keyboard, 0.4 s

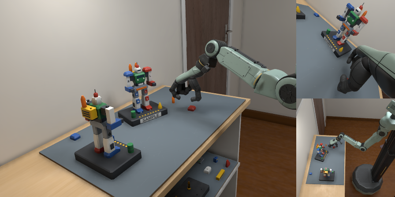R 135 409 997, -2 100 0, -85 -2 52, 30, tips 22 22 129, 22 90 130, 8 52 89, -13 49 79. Base. Camera 476, -3 36 93, 100 8 0

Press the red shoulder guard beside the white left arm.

> d27 f31 w26 e1 x1
